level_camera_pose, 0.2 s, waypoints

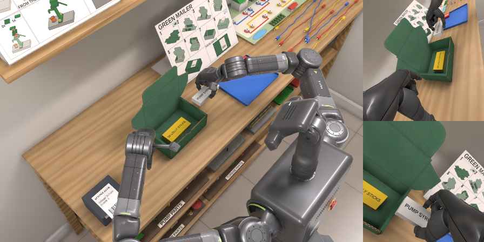R 115 1087 945, 0 100 0, -77 0 64, 26, tips 15 18 124, 15 72 125, 6 45 62, -10 43 56, -22 41 51. L -89 1056 646, 0 100 0, -1 0 -100, 72, tips 15 12 123, 15 -106 124, 6 -43 74, -10 -40 66, -22 -39 59. Base. Camera 2018, 1 81 59, 100 -2 0
R529772486500600500423500564026t500500500i500500500m500500500r500500500l500500500 L478764411500600500499500400072t500500500i500500500m500500500r500500500l500500500 B500500500

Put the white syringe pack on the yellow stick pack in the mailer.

R519771476500600500420500560011t500512498i501489497m500499501 B500500501
